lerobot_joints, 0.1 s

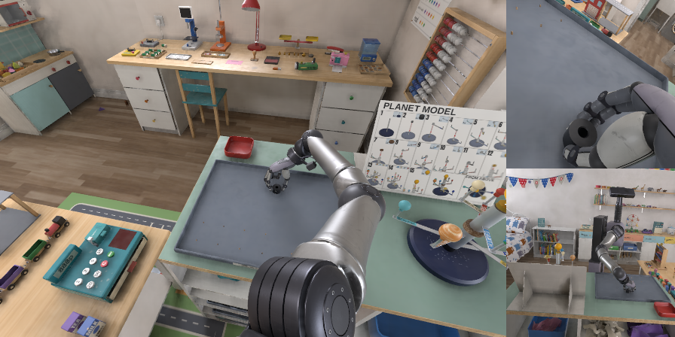R joints 137 116 47 58 -65 -86 -66, 242 -555 822, -12 35 -93, 94 34 0, 26, tips 13 19 105, 20 57 105, 5 58 106, -8 34 56. Torso joints 756. Base. Head -62 46. Camera 80 -81 1431, 33 -61 -72, -88 -47 -1
{"j1.pos": 137.2, "j2.pos": 116.1, "j3.pos": 46.6, "j4.pos": 58.3, "j5.pos": -64.9, "j6.pos": -86.3, "j7.pos": -66.2, "grip.pos": 32, "thumb_x.pos": 12.6, "thumb_y.pos": 18.9, "thumb_z.pos": 104.5, "index_x.pos": 20.4, "index_y.pos": 56.6, "index_z.pos": 105.4, "middle_x.pos": 5.3, "middle_y.pos": 57.9, "middle_z.pos": 105.7, "ring_x.pos": -8.1, "ring_y.pos": 33.8, "ring_z.pos": 55.8, "t1.pos": 755.6, "forward.pos": 0.0, "left.pos": 0.0, "turn_left.pos": 0.0, "pan.pos": -62.3, "tilt.pos": 45.8}

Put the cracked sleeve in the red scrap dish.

{"j1.pos": 137.2, "j2.pos": 116.1, "j3.pos": 46.6, "j4.pos": 58.3, "j5.pos": -64.9, "j6.pos": -86.4, "j7.pos": -66.2, "grip.pos": 12, "thumb_x.pos": 13.6, "thumb_y.pos": 30.9, "thumb_z.pos": 101.5, "index_x.pos": 19.4, "index_y.pos": 51.6, "index_z.pos": 104.4, "middle_x.pos": 5.3, "middle_y.pos": 51.8, "middle_z.pos": 103.7, "ring_x.pos": -8.1, "ring_y.pos": 33.8, "ring_z.pos": 53.8, "t1.pos": 755.6, "forward.pos": 0.1, "left.pos": -0.1, "turn_left.pos": 0.0, "pan.pos": -62.2, "tilt.pos": 45.8}
